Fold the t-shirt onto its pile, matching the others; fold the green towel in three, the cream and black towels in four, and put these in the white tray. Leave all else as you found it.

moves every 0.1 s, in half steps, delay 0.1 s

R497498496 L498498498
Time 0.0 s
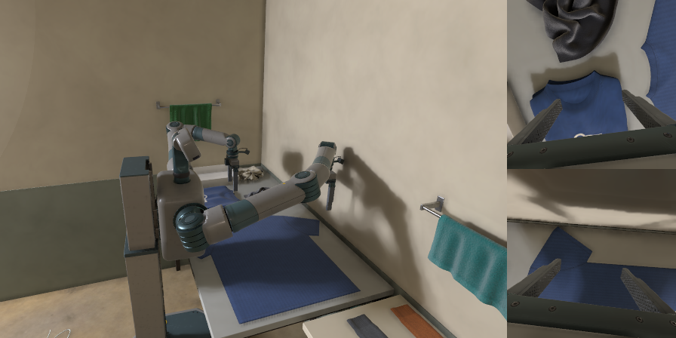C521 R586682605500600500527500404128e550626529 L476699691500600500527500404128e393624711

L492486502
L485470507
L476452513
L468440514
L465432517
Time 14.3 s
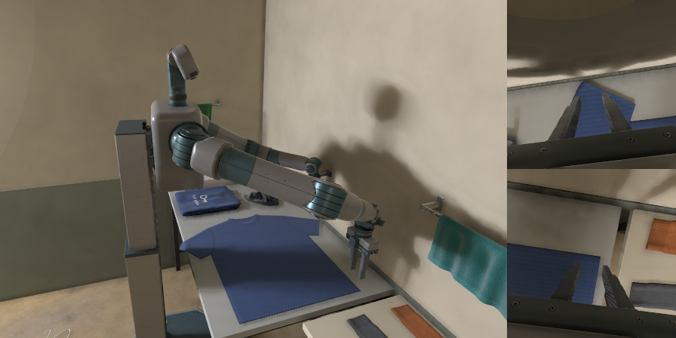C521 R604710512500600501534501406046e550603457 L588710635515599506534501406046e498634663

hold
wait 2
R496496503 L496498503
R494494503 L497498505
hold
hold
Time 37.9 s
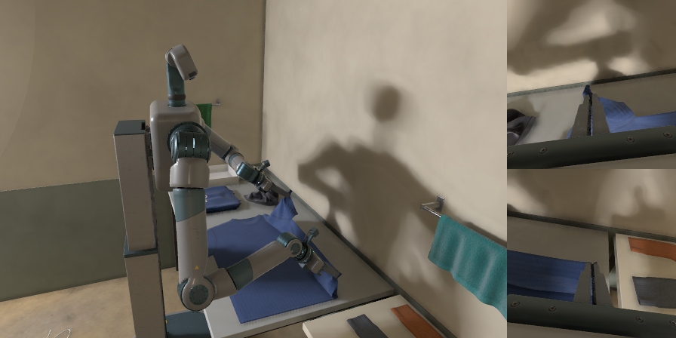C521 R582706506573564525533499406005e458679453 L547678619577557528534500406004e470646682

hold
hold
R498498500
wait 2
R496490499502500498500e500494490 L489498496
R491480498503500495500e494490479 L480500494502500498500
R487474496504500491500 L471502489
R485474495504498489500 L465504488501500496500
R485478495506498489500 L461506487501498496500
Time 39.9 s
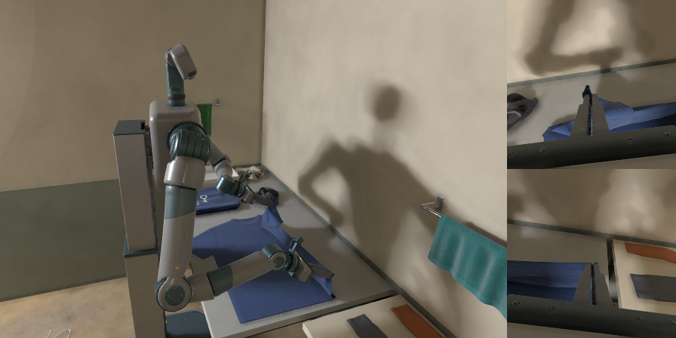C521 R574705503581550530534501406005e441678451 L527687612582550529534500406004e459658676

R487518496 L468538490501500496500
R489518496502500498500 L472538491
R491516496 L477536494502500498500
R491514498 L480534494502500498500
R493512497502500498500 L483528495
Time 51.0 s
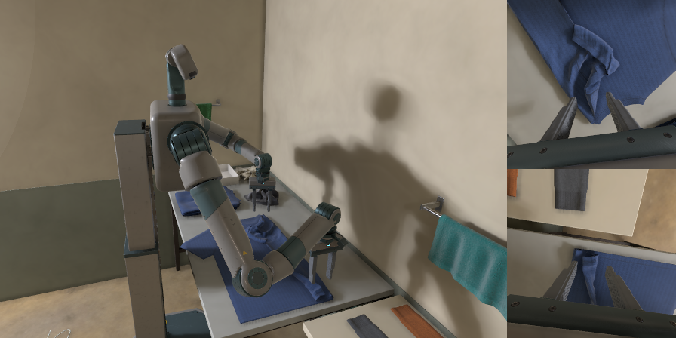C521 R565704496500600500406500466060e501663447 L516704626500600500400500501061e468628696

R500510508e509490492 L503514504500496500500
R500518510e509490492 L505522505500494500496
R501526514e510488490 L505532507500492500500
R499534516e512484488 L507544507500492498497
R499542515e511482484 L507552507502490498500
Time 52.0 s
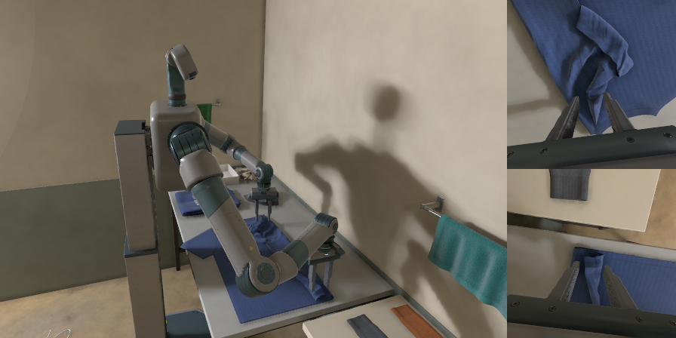C521 R566718500500600499406500467052e504657442 L518719628500600500400500492051e466634693

R498524500 L498528500
R498516500 L498518498
hold
hold
L498500500
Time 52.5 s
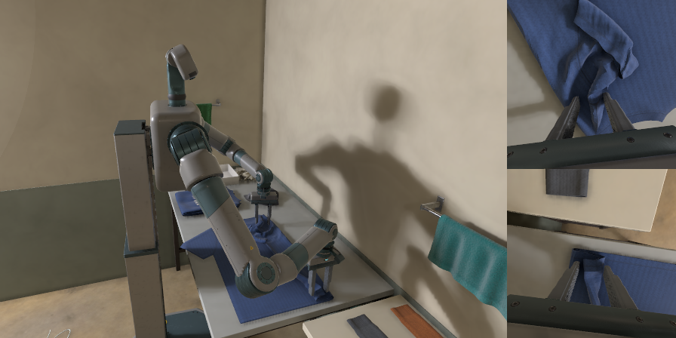C521 R566722500500600500406500467052e504657441 L518724628500600500400500492051e465637692

R498498500500500500491 L498498500500500500490
L498498500500500500490
L498498500500500500490
hold
L500498500500500500503
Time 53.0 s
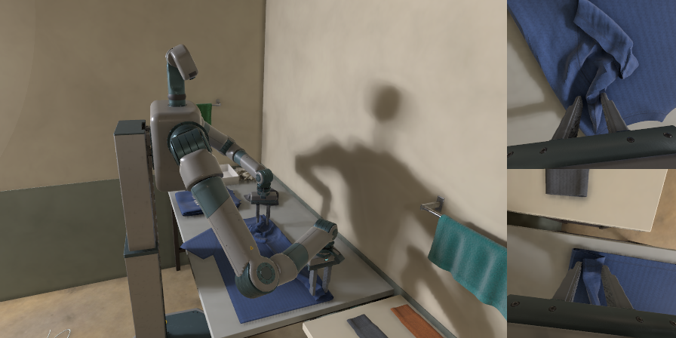C521 R566722500500600500406500467043e504657441 L518724628500600500400500492039e465637692

hold
hold
hold
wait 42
R498498500500500500490 L498500500500500498490
hold
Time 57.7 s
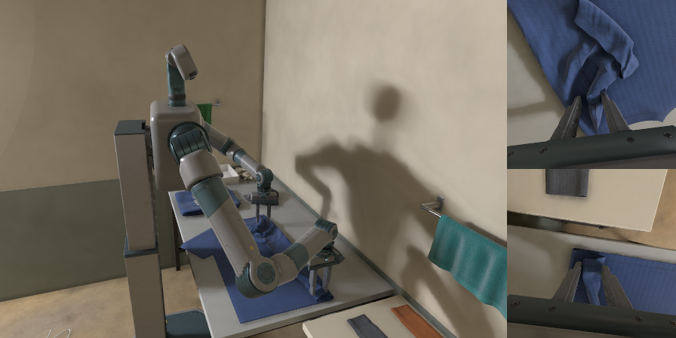C521 R566722500500600500406500467043e504657441 L518724628500600500400500492042e466637692

R498498500500500500497
R498498500500500500490
hold
L498498500500500500490
hold
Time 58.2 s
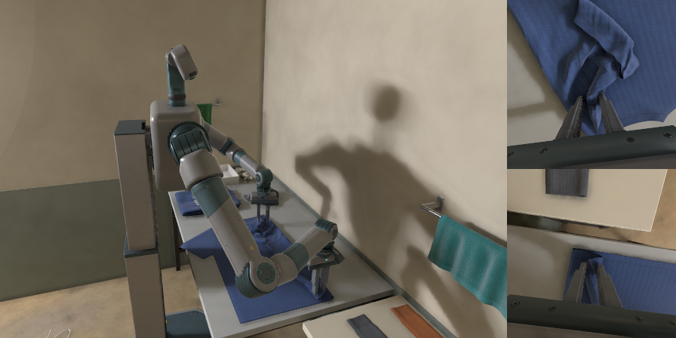C521 R566722500500600500406500467023e504657441 L518724628500600500400500492032e465637692

hold
hold
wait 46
R498498498500500500490 L498498500500500500490
hold
R498498498500500500497
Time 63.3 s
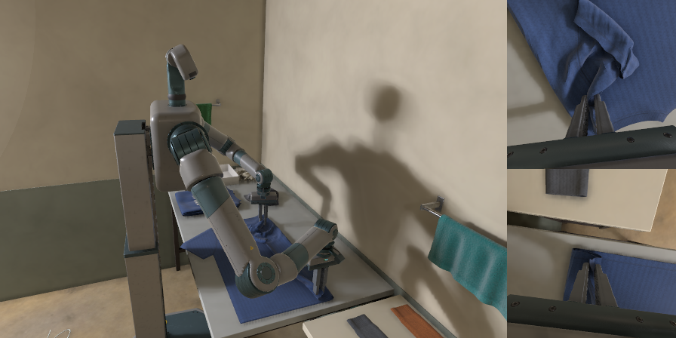C521 R566722500500600500406500467013e504657441 L518724628500600500400500492012e465637692

hold
hold
hold
R498498500500500500495 L498498498500500500494
R498498500500500500495 L498498498500500500494
hold
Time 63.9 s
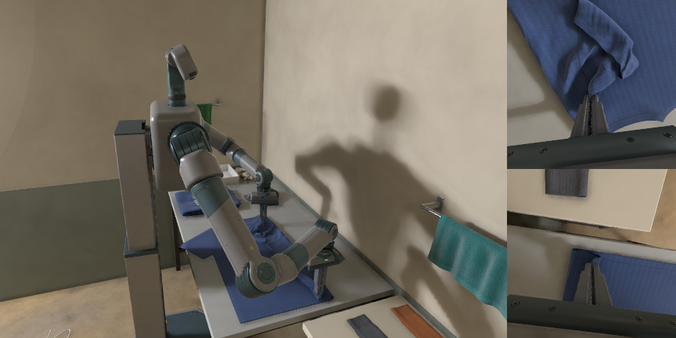C521 R566722500500600500406500467004e504657441 L518724628500600500400500492003e465637692

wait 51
R498496500 L500496502
R498494500 L500492502
R500490502 L503488504
R502486502 L503484506500502500500
R504482501 L506480509
R505478503 L508474511500504500500
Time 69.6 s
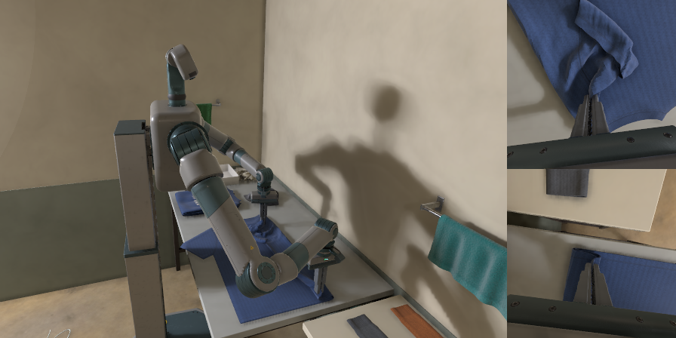C521 R566721500500600500406500467004e504657441 L518723628500600500400500492003e465636692

R507474503 L513470514500504500500
R511470504 L518466517500506500500
R515464505 L523466522502506500500
R520460508 L528466527502508500500
R524456510 L537468534500508500500
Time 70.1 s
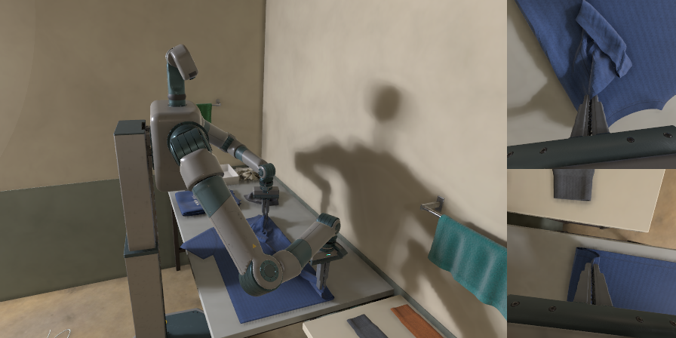C521 R568716501500600500406500467004e507655441 L521717631500600500400500496003e467633694

R529456513e539480515 L544470538500510500500
R533460514e545470512 L548474540500510500500
R535466514e545472514 L551480541500510500500
R537474511 L548490540500508500500
R535484512 L546498536500506500500
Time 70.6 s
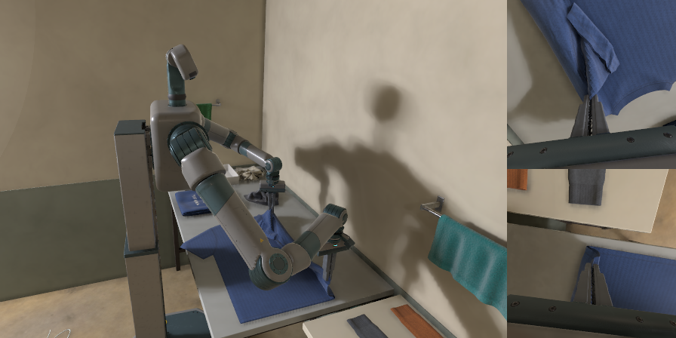C521 R574708503500600500406500467004e514651443 L530712638500600500400500502003e469628695

R531490510 L541508531500506500500
R526494509500500498500 L536512528
R522496508 L531516525502504498500
R518496507 L526516519
R513496506 L519514515
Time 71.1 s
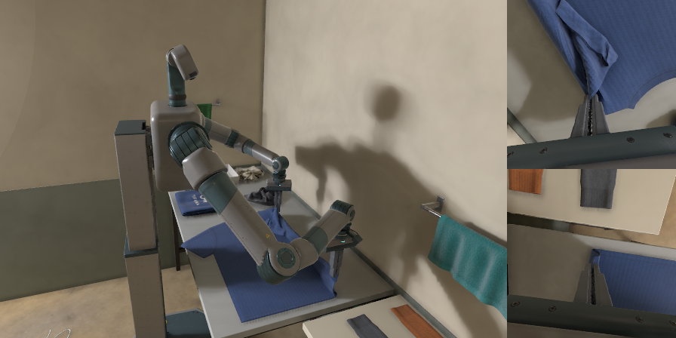C521 R580707505500600500406500467004e519649447 L538714645499600500400499506003e472627694

R511496504 L514512511
R509498502 L510510508500502500500
L507508507
R502498502
hold
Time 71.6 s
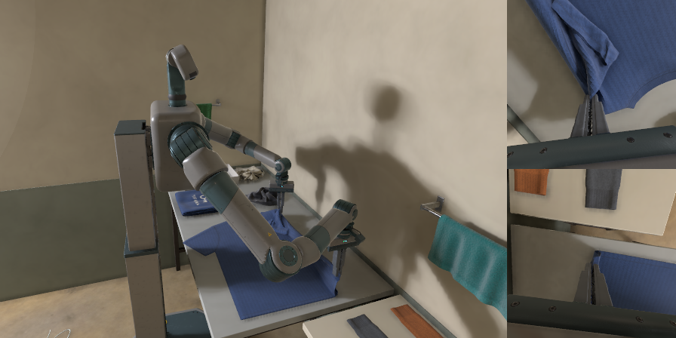C521 R583706506500600500406500467004e521649449 L542717647500600500400500507003e473627693

hold
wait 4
R496498499 L498498500500500498500
R494498499502500498500 L496496499499502496500
R491498498501500494500 L491494498499504494500
R489498498502500491500 L489492496501506494500
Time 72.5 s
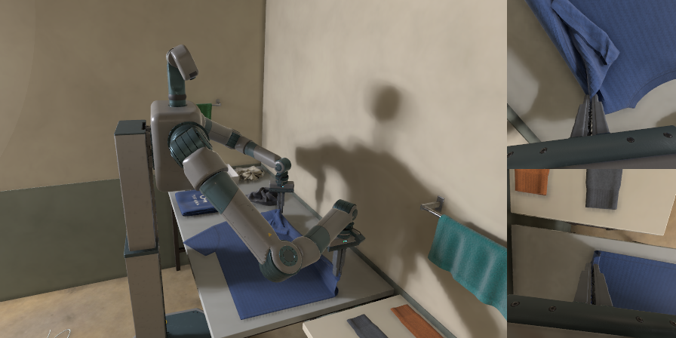C521 R583707506502600500406502467004e520649448 L542717647501600500400501508003e472627694

R487500498504500489500 L485492497500508492500
R483500497506500487500 L483490495498510488500
R479502496507500482500 L479490496497512484500
R475502499508500478500 L475488495497516482500
R473506497507500474500 L472488493496518478500
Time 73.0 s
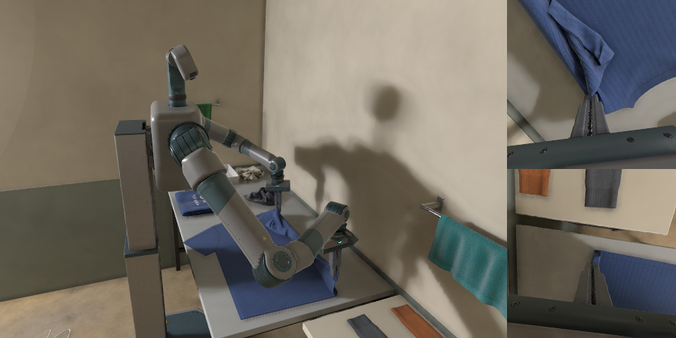C521 R580707506510599504406511467004e516650443 L539715646509600499401509514003e468627696

R471508495509500472500e436514455 L472490493495522476500
R470510493510500469500e428514453 L470496492493524473500
R470512493512500469500 L470500492490526471500
R470516493512500467500 L470506492488528470500
R472520493512500467500 L470510493488528470500
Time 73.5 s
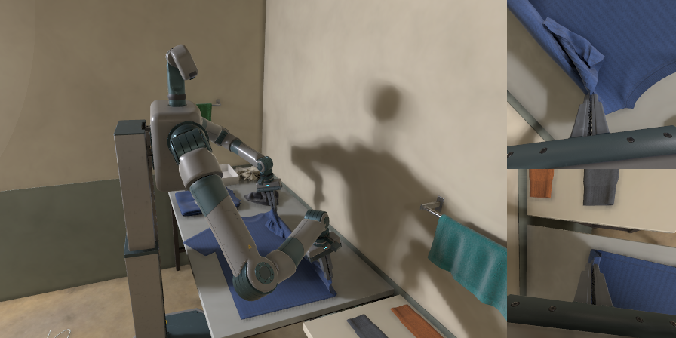C521 R575709505530595510410531468004e503652434 L534715645525596492408526529003e456626703

R472524493512498467500 L473514495488528470500
R474526493512498467500 L475516497488528470500
R477528494512500467500 L477516498487526472500
R480526502512498469500e414526488 L479516498487524474500
R492514524511496473500e399570538 L484514499488518478500
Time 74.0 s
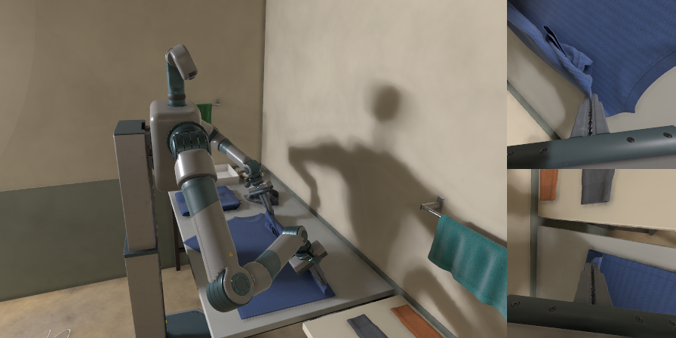C521 R570715504550585518420553472004e486654425 L529718644541588478422547542003e441625708

R502504532510494478500e375612593 L488512500491512483500
R498506513507498482500e347634639 L490510500491510487500
R485522476502504487500e332622656 L492510500494508489500
R476532462500506488500e353588634 L492512500494508489500
R478532468500506488500e389554599 L491512498494508489500
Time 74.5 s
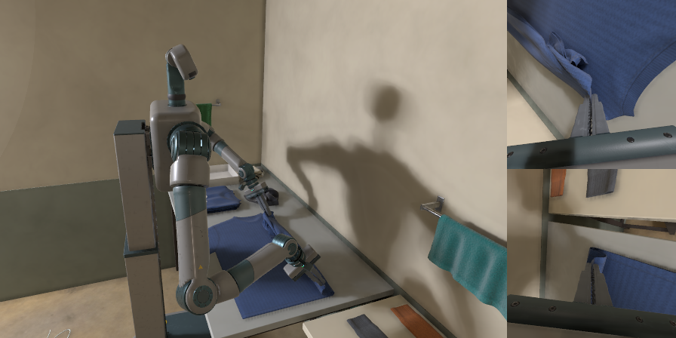C521 R569717506560576524428565474004e461673441 L527720644548582468432557545003e434624709

R484526481502504487500e426528561 L492512500494508489500
R490518490502502489500e452514538 L494508499494506491500
R495512493502502491500e468508522 L496506501495506493500
R495508497e480504514 L496504499
Re490504510
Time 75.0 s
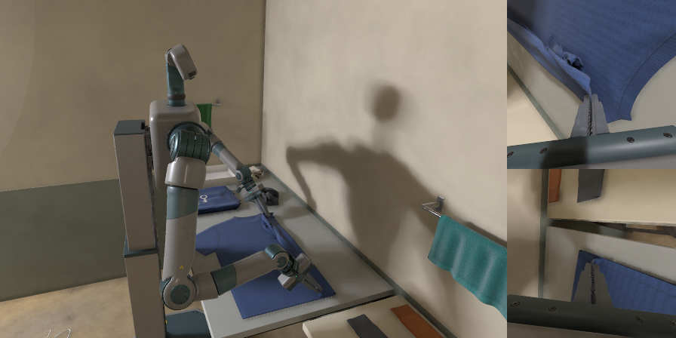C521 R567722503566571523433570476004e444680454 L526723644552577462438564546003e432624709

hold
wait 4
R499500496 L500498498
hold
hold
hold
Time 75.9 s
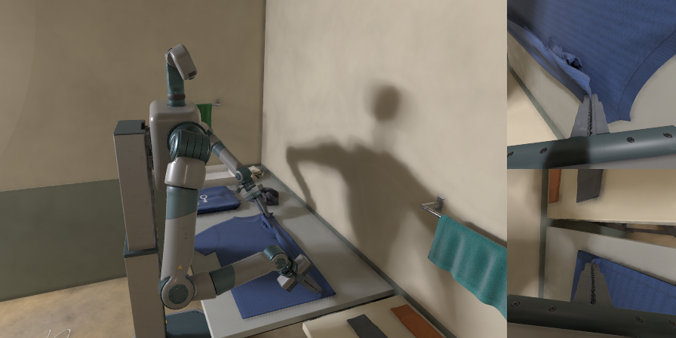C521 R566722503566571523433570476004e443680455 L526723644552577462438564546003e432624709

hold
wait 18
R498498498500500498506 L498496498500500500506
R498498498500500498511 L496496499500500500512
R496498499 L496494499
R493496497500500500503 L494492499
